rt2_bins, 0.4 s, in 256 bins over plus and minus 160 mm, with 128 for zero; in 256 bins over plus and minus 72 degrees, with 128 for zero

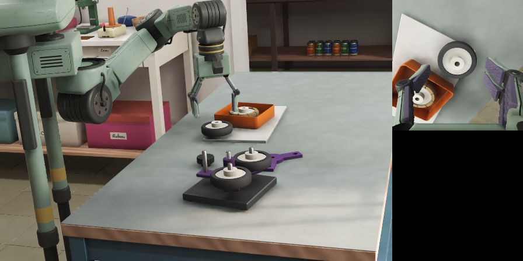R 563 -63 78, 0 0 -100, -100 -9 0, 91. Base. Camera 426 -1685 543, 5 95 -30, 99 -7 -7

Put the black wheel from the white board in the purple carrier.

0 129 128 102 128 128 128 40 128 128 128
